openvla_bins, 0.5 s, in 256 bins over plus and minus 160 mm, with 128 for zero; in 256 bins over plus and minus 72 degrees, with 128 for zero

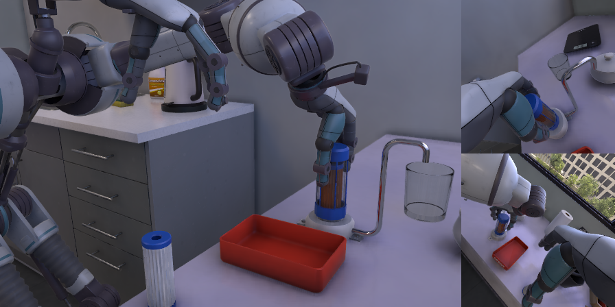R -85 -86 579, 3 96 28, 94 7 -33, 119, tips 21 -14 152, 30 130 154, 6 130 155. L 188 28 746, 2 96 28, -56 24 -79, 73, tips 21 -11 153, 30 -105 155, 6 -104 155. Camera 367, -2 -96 -28

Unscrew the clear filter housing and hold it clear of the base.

128 128 128 128 128 128 255 128 128 128 128 128 128 128 128 128 128 128 127 130 225 156 156 128 128 128 128 128 128 128 128 128
